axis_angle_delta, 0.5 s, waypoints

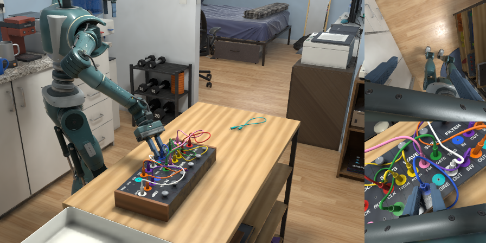R 145 -671 878, 11 -70 -71, -99 -15 -1, 22. L 331 252 1267, 0 0 -100, 0 -100 0, 110. Base. Camera -488 -1887 1621, 47 78 -41, 86 -51 1

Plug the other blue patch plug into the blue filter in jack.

right position: -0.6 4.0 6.6; rotation: 0.77 0.64 0.01 0.2
left position: 0.0 0.0 0.0
base: 0.0 0.0 0.0
